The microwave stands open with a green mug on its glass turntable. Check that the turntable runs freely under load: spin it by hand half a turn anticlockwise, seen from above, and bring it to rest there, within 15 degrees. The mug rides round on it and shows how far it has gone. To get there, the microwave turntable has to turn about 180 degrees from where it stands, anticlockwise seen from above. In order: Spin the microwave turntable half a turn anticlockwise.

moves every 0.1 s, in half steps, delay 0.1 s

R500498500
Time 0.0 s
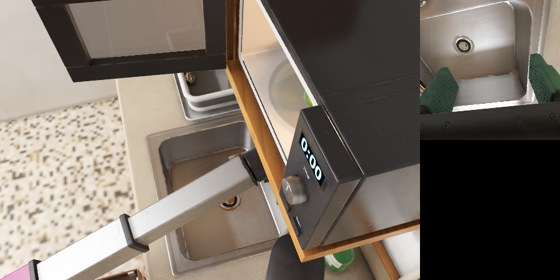C556 R536742373500600500526500403094e514700363

R493502495500498500500
R482506484499496498500
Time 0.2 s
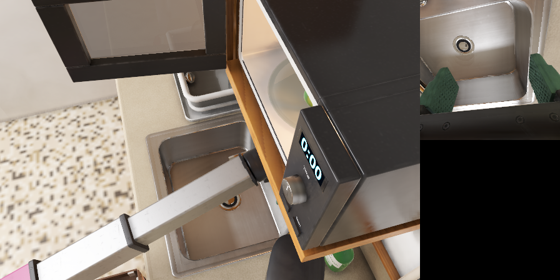C556 R535742372500600500526500403094e514700363

R467514472498492496500
R451520465498490496500
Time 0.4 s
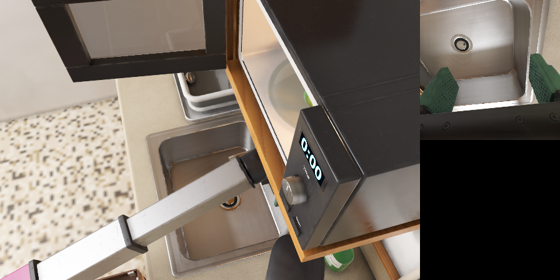C556 R532743370501600499528499404094e510702361

R435524456497486495500
R419524448494482494460
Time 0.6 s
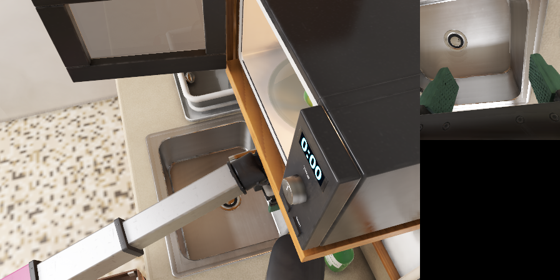C556 R528745367502600499531498405094e507703359

R405516447495480491460
R399506452495478491460
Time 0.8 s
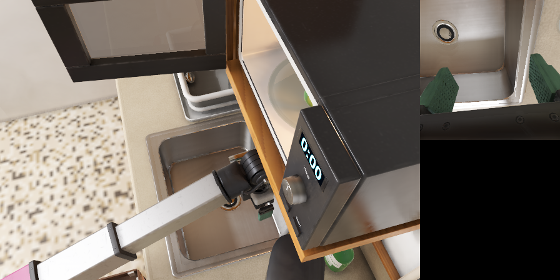C556 R519748362505600497538496408085e498706355

R397492458496478489460
R400480466495476487460
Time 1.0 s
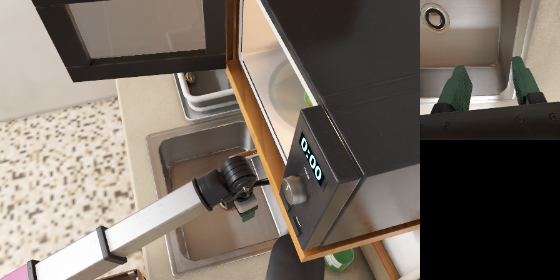C556 R508748357509600496545493411039e486707350

R401464472497476486470
R403452480496476484500
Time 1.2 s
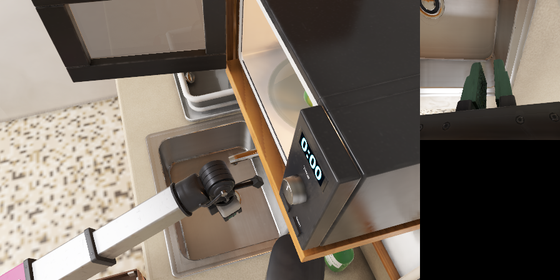C556 R498746353514599496552489415000e473706347

R409440488496474484500
R416430496497474481500
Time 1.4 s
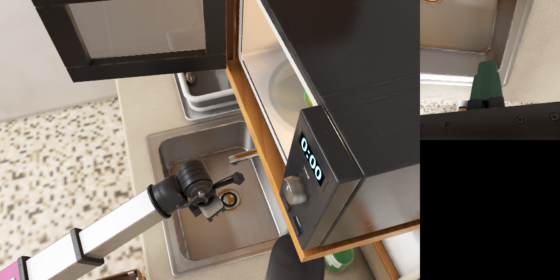C556 R488741352521598496558484420000e460703344

R426418502497474481500
R433410507496474480500
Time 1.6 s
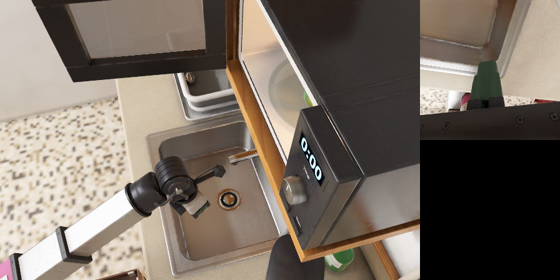C556 R477731352529596498566478428000e443695343

R444402510496474480500
R453398514496474480500
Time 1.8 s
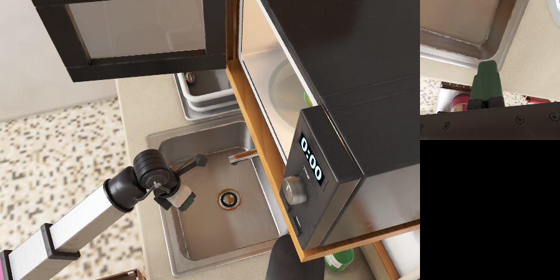C556 R473724352535594499569473433000e439691343

R464394517496476480500
R472390520493476479500
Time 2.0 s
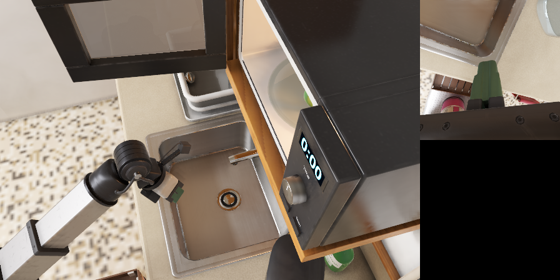C556 R468713354541591501573467440000e431683343

R482388521493478479500
R492386523492478481500
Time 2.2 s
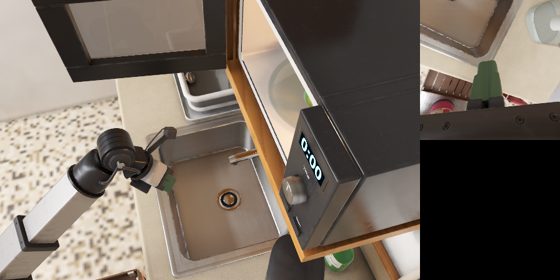C556 R465702356548588502575460447000e425675344

R503384521490480482500
R511384521490480482500
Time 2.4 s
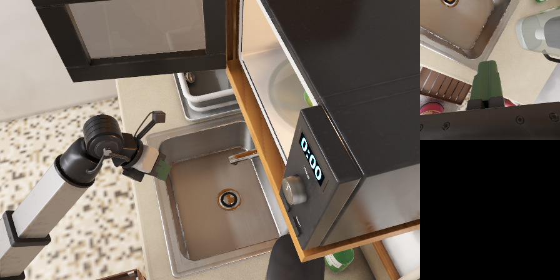C556 R464687359555584504576452456000e421661347

R520386521490482482500
R528386519489482483500
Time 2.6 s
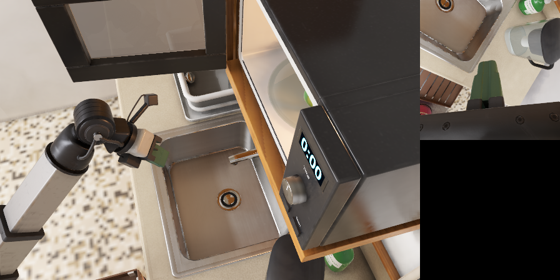C556 R465678360559581505576447461000e421657347

R536388519487484484500
R542390518485486485500
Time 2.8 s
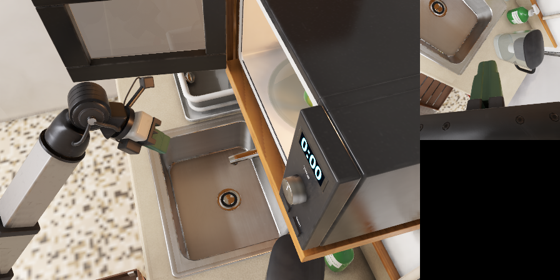C556 R469664363564577505574440470000e422643350

R550394516484486488500
R556396515484486488500
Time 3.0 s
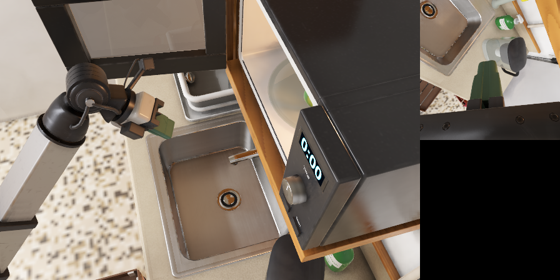C556 R474653365567574504573435477000e426633353

R563400511484488488500
R567406511483490489500
